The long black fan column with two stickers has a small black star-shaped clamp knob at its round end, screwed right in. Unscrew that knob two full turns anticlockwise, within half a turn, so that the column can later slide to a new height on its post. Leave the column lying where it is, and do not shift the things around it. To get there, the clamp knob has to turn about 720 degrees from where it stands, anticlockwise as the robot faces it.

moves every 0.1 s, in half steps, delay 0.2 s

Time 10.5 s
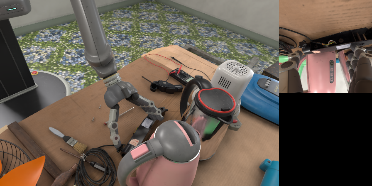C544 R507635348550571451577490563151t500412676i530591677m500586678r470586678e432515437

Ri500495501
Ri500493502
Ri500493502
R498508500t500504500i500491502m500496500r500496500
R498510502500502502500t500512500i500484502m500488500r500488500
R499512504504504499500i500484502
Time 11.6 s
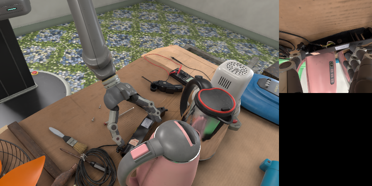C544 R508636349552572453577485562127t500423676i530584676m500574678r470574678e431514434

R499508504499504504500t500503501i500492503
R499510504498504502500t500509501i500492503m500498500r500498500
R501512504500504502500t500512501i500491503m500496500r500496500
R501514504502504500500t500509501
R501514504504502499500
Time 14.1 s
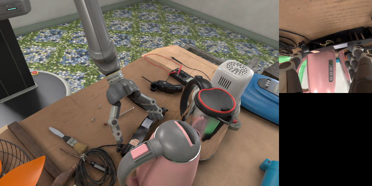C544 R508634350547571448580491560145t500416676i530582679m500585678r470585678e432516441

R497516496497494507500
R497516496i500501500
R495516497497496505500
R495516497499494504500i500498500
hold
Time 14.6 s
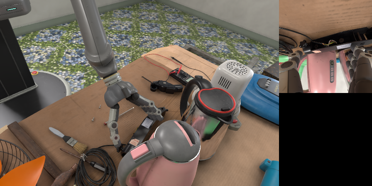C544 R507635348550571450577490563150t500412676i530589678m500585678r470585678e432515437

Ri500496500
Ri500494501
Ri500494502
Rt500504500i500491502m500496500r500496500
R496514503499500504500t500512500i500484502m500488500r500488500
R497518505502502502500
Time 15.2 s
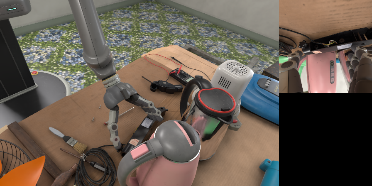C544 R507636348550571451577489563150t500412676i530590677m500585678r470585678e431515436

R497516505502502502500t500509500i500483502m500496500r500496500
R497512505t500505500i500489503m500496500r500496500
R497512505497502507500t500501500i500489502
R497510505t500493500i500489503
R499510506497502505500
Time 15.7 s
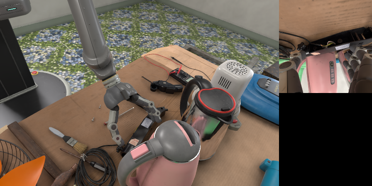C544 R508636349551572453578485561126t500424676i530585676m500573678r470573678e431514435

R499512504497502505500i500489503
R499512504499502504500
R499514504501504504500i500490502
R499516504500504502500t500501500i500495502m500501500r500501500
R499518504502504502500t500506501i500495502m500499500r500499500
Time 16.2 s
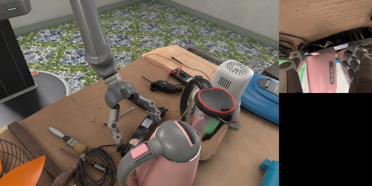C544 R508636350550572452579484559131t500417676i530581677m500572678r470572678e431514435

Rt500509501i500494502m500497500r500497500
Rt500510501i500493502m500496500r500496500
Rt500509501i500491502m500496500r500496500
Rt500507501i500491502
Rt500506501i500490502
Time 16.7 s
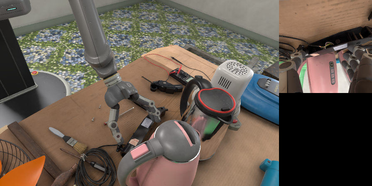C544 R508637350550573453580482557121t500424677i530580677m500569678r470569678e431514434

Rt500506501i500490502
R498514500497500505500t500505500i500489502
R498512500495500507500i500490502
R498506502486500514500t500497500i500494502m500504501r500504501
R499500504479500519500t500487500i500502502m500512501r500512501
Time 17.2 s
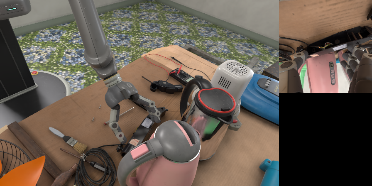C544 R508637351551572453580480557112t500432678i530578677m500567678r470567678e431514434

R498502502480498517500t500485499i500505502m500515500r500515500
R498508498488496512500t500486498i500506501m500512499r500512499
R497512494493494509500t500490498i500506500m500507499r500507499
R497514496495494507500t500494499
R495514497
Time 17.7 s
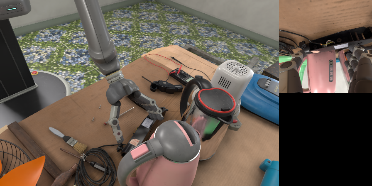C544 R508634350547571448580491560142t500417677i530584678m500583679r470583679e432516441

R495514497497496505500
R495516495499494504500
R495514495499494504500i500498501
Ri500496502
Ri500494502
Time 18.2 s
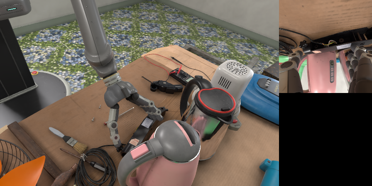C544 R507635348550571450577490562149t500413676i530590677m500585678r470585678e432515437

Ri500493502
Ri500492502
R496512501t500504500i500491502m500496500r500496500
R496514501501500504500t500512500i500484502m500489500r500489500
R496518503504500501500i500484502m500489500r500489500
R496516503t500509500i500484502m500496500r500496500
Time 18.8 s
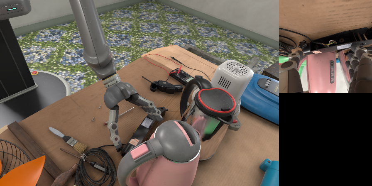C544 R507636348551571452577488562139t500417676i530588676m500580679r470580679e431515436

R496512503497502505500i500489502m500496499r500496499
R499512504t500497500i500489502
R499512504497502507500t500493500i500488503
R499512504497504507500
R497512505t500497499i500493502
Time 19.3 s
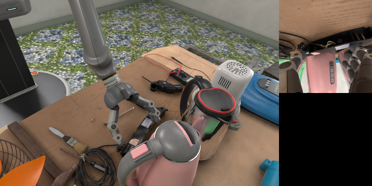C544 R508636349551572452578485561127t500421676i530583676m500571678r470571678e431514435

R499514504499502504500t500505501i500492503m500499501r500499501
R499514504501504504500t500510501i500491503m500497501r500497501
R501516504502504502500t500511502i500490503m500496501r500496501
R503516504502504500500
R501516504500502502500m500496500r500496500
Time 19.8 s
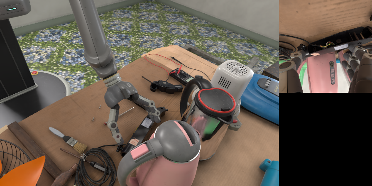C544 R508636350550572453580483558121t500424677i530580677m500569679r470569679e431514435

R500514502
hold
hold
R503508504490500512500t500503500m500501500r500501500
R503500506480500517500t500499501i500496502m500505501r500505501
R501502504482498515500t500491499i500501501m500513500r500513500
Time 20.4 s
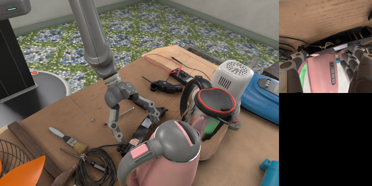C544 R508636350549572451580484557114t500428677i530580677m500565678r470565678e431514436

R498508498488496512500t500486499i500505501m500516500r500516500
R495512495493496509500t500488498i500506501m500514499r500514499
R495514495495496507500i500504501
R495514495495494505500
R495516497497494505500
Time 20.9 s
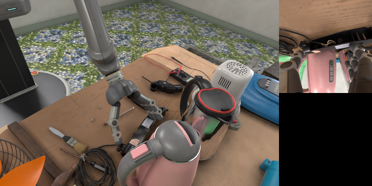C544 R507635349547571448579491560146t500415676i530586678m500584678r470584678e432516440

R495516497499494504500
R495514495499496504500
Ri500496501
R498510500497498507500i500494502
Ri500493502
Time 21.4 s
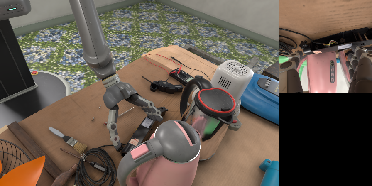C544 R507636348550571451577489563149t500413676i530590677m500585678r470585678e432515437

Ri500493502
R496512503t500505500i500491502m500496500r500496500
R496514503498500502500t500512501i500484502m500489500r500489500
R496516503502500502500t500512500m500489500r500489500
R496516503503502504500t500509500i500484502m500496500r500496500
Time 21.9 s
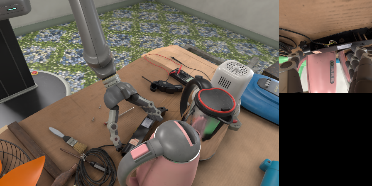C544 R507636348551571452577488563139t500418676i530588676m500580679r470580679e431515436

R496512503499502504500t500502500i500489502m500496499r500496499
R499512504497502505500t500493500i500489502
R499512504497504505500i500489503
R499512504i500489502
R499512504499502504500i500489503
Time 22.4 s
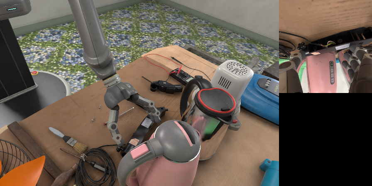C544 R508636349551572452578485561129t500418676i530583676m500571678r470571678e431515435

R499514504499504504500t500504500i500494502
R497514505501504504500t500508501i500493503m500498501r500498501
R499516504502504502500t500510502i500491503m500496501r500496501
R501518504502504502500t500510502i500491503
Ri500491502m500495500r500495500
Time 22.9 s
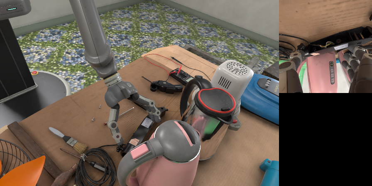C544 R508636350550572452580483558125t500421676i530580677m500569678r470569678e431514435

R500516502500502502500
Rt500505500i500491501m500500501r500500501
Rt500506500i500490502
Rt500504500i500491502m500502500r500502500
Rt500501500
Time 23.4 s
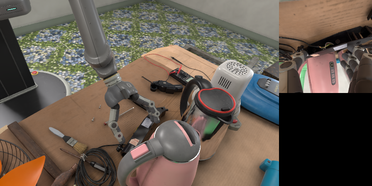C544 R508637351550573453580481556115t500429677i530578677m500567679r470567679e431514434

R498512500495500507500t500499500i500492502m500501500r500502500
R498506502486500512500t500495500i500496502m500505500r500505500
R501500504479498519500t500488500i500503502m500512500r500512500
R500502502482498517500t500486499i500505501m500515499r500515499
R498508498488496512500t500487498i500506500m500512499r500512499
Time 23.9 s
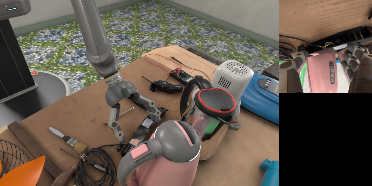C544 R508635351548572449581488558124t500425678i530579678m500573679r470573679e432515440

R497512496493494509500i500506500
R497514496t500496499i500504500
R495514495497496505500
R495514497497494505500
R495514497497494505500
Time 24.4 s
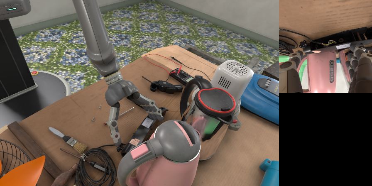C544 R507635349548571449579491561148t500413676i530587677m500584678r470584678e432515439

R495514497499496504500i500498501
R498514498499496504500i500496502
Ri500495502
Ri500493502
Ri500492503
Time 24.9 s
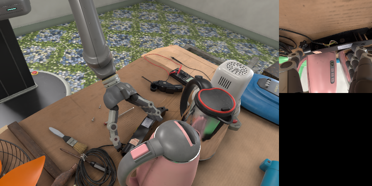C544 R507636348550571451577489563148t500413676i530590677m500584678r470584678e431515436

Rt500504500i500491502m500496500r500496500
R496514503499500504500t500512500i500485501m500488500r500488500
R497516505502502502500m500488500r500488500
R497514505501504504500t500509500i500484502m500496500r500496500
R497512505t500505500i500489503m500497500r500497500
R497510505497502505500t500493500i500488503
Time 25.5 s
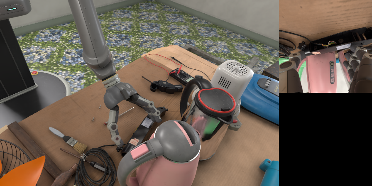C544 R507636349551572453578485561126t500423676i530586675m500573678r470573678e431514435

R497510505497502505500i500488503
R499510504497504507500
R499512504
R499512504499502504500i500489502
R499514504500504502500
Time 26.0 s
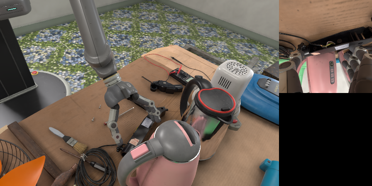C544 R508636350550572451579485559131t500417676i530582676m500571678r470571678e431514436

R498516502502504502500t500506501i500494502
R498516502502504502500t500510501i500494502m500497500r500497500
Rt500512502i500493503m500496501r500496501
Ri500491502m500496500r500496500
Rt500508501i500490502m500497500r500497500
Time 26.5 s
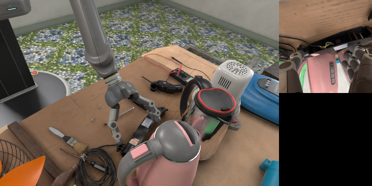C544 R508637351550573452581482556125t500422676i530579676m500570678r470570678e431514435

Rt500503500i500492502m500499500r500499500
hold
hold
R503506504490498512500m500501500r500501500
R503500506480498517500t500499500i500496502m500505500r500505500
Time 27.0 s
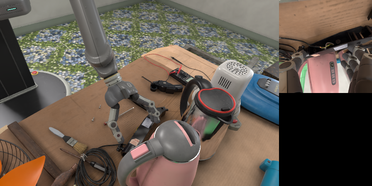C544 R508637351549573452581481556119t500425677i530579677m500567679r470567679e431514435

R500502502482498515500t500492500i500501502m500512500r500512500
R496508499488496512500t500488499i500505501m500515499r500515499
R495512493493494509500t500490499i500506500m500512499r500512499
R497514494495494507500
R495514497497496505500i500502501
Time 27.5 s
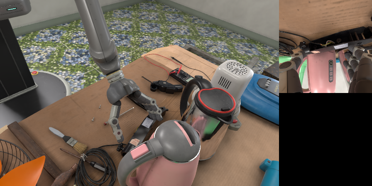C544 R508634350546571447580491559139t500417676i530583677m500580678r470580678e432516441

R495514497497496505500i500500501
R495514495497494505500
R495514497499494504500i500497502
R496514499i500495502
hold
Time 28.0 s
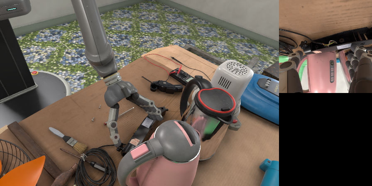C544 R507635348549571450578490562147t500414676i530589677m500584678r470584678e432515437

R498510502i500492503
Ri500492503
Rt500504500i500491502m500495500r500495500
R498514500501500504500t500512500i500485501m500488500r500488500
R498518502502500502500m500488500r500488500
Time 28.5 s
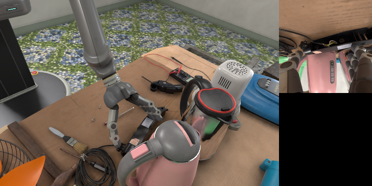C544 R507635348550571451577489562145t500414676i530588677m500583678r470583678e431515437

R496516503500500502500t500509500i500485501m500495500r500495500
R497512505499502504500t500500501i500494503r500501500
R499512504t500498501i500493503m500500501r500500501
R499512504497502505500t500499502m500499501r500498501
R499512506497504505500t500503501i500490502m500496500r500495500
